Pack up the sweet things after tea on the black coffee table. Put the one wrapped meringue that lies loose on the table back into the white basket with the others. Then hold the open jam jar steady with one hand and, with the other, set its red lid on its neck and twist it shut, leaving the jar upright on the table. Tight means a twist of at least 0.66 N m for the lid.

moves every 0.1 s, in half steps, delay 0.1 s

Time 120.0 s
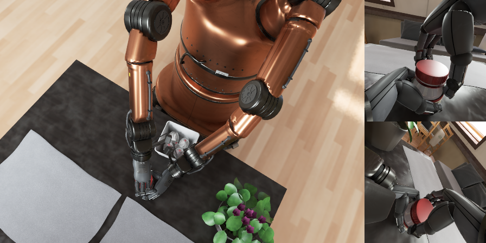C566 R502761309500600501511501401066t513500604i518579606m503579605r490579602e493668393 L499775307416553513514499599062t513498604i518420607m503427606r490425602e581692351

R497500499500464500500t500506500i500496500m500495500r500494500
R501500497500456500500
R500500500499452498500i500496500m500495500r500494500
R499500503499468498500t500505500i500496500m500495500r500494500
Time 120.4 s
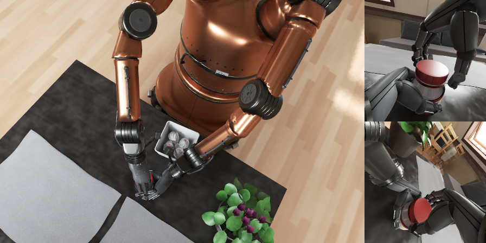C566 R501761309500600501541501409058t513505604i518576606m503575605r490574602e494680397 L499775307416553513514499599062t513498604i518420607m504427606r490425602e581692351

R501500502500486500500t500505500i500496500m500495500r500495500
Rt500505500i500501500m501500500r500495500
Rt499500500i500501500m501500500r500498500
Rt501517498i500490500m501494499r500500501
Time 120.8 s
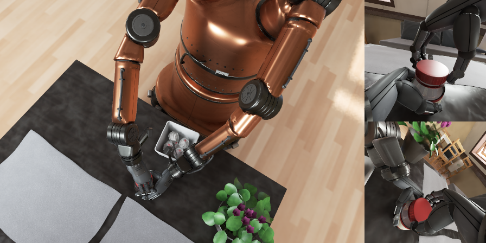C566 R501761309500600501550501414054t513508604i518575606m503574605r490568602e496681397 L499775307416553512514499599062t513498604i518420607m504427606r490425602e581692351

Rt502533492i499479498m501488498r500501500
R502500499500504500500t505544484i499472496m501483497
R501500497500524500500
R502500499500544500500t506544483i499471495m500482497r500498500
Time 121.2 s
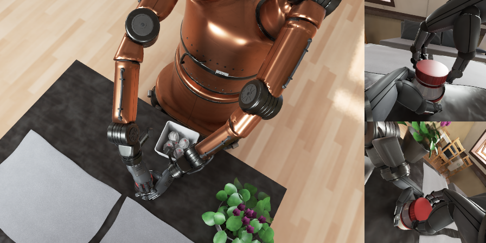C566 R501761309500600501543501410049t512511604i518573606m503573605r490569602e494680397 L500775307416553513514499599062t513498604i518420607m504427606r490425602e581692351

R503500501500546500500
R504502502500538500500 L499504503
R506504501499534498500
R504504502501534497500r500493499
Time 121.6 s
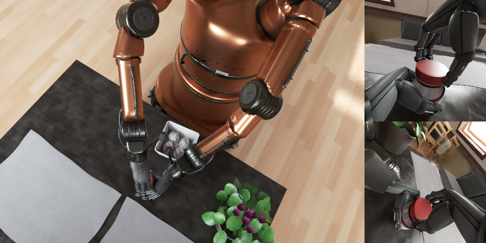C566 R502761309500600500511500401049t512512604i518574605m502573605r489567602e494667393 L500775307416553513514499599062t513498604i518420607m504427606r490425602e581692351

R505506504502534499500
R502506503503536501500
R502506503503544501500
R499506503503552501500t506544482m502482496r501496500
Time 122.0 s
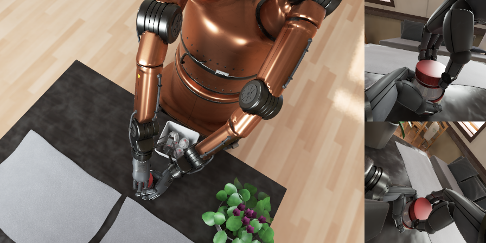C566 R502761309501600500480501402049t513512605i518574605m502573605r489565602e514656382 L500775307416553513515499599062t513498604i518420607m504427606r490425602e581692351

R498504501501554502500
R498504501501564502500r501498500
R498504501501582502500r500499500
R499504498501590502500t503544482i499471494r500501500
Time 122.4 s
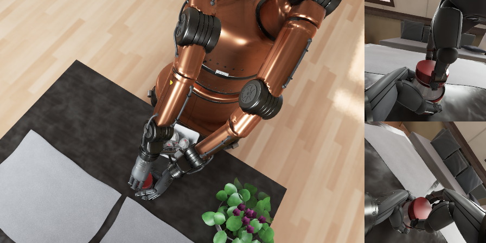C566 R502761309501600500439501421049t515511605i518573606m503572605r490565602e536660379 L499775307416553513515499599062t513498604i518420607m504427606r490425602e580692351

R499502498501580502500
R500502500501566502500
R500502500499552503500t503545482i499473495m500484497r500497500
R498502501499538503500t501529493i499483499m500490499r500498500
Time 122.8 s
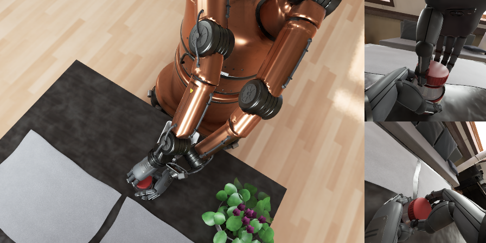C566 R502761308501600499408501461049t514511605i519572605m503572605r490565602e541671381 L499775307416553513515499599062t513498604i518420607m504427606r490425602e580692351

R498502501501518502500t501505500i500497500m500498500r500499500
Rt501498500i500502500m500502500r500503500
Rt501497500i500504500m500504500r500505500
Rt501492499i500509500m500508500r500510500
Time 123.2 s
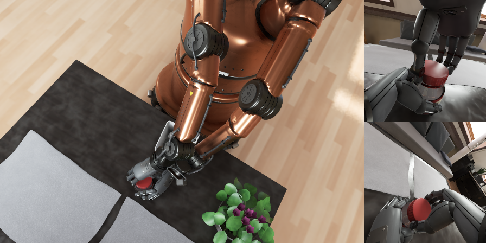C566 R502761308501600500405500468055t514506605i519574606m503573605r489567602e539674382 L499775307416553513515499599062t513498604i518420607m504427606r490425602e580692351

Rt500488499i499510500m500509500r500512500
Rt499490500i499504500m500503500
Rt498494500i499498500
hold
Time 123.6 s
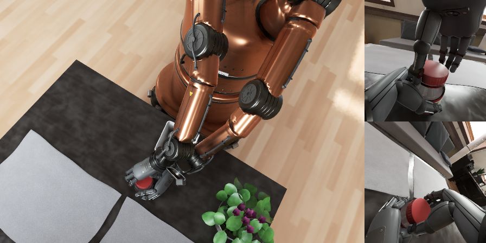C566 R501761308500600500405500468066t514501605i518580606m503579605r489579602e539674382 L499775307416553513514499599062t513498604i518420607m504427606r490425602e581692351

Rt498495499r500501500
R503502501500492500500t497495499
R503502501502470499500
R502502503502442499500
R502504506502416499500t497495498
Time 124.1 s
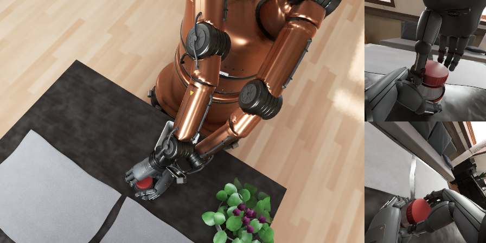C566 R501761308501600500411500454066t514500605i518579606m503579606r489579602e542668380 L499775307416553512514500599062t513498604i518420607m504427606r490425602e581692351

R505504504502402499500
R505502504501404497500t501502500
R504502502501410497500t501503501
R502498499499430498500
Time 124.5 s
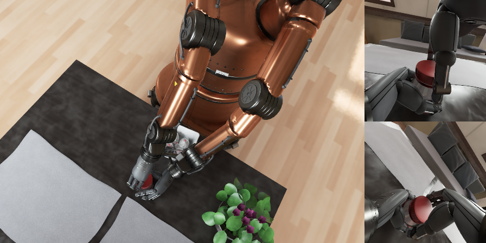C566 R502762309500600502462502408069t512497604i518580606m503579606r489579602e522657380 L499775307416553513514499599062t513498604i518420607m504427606r490425602e581692351

R501496497497452499500i500499500
R503496498499460498500
R500498500499462498500
R494496499497464499500
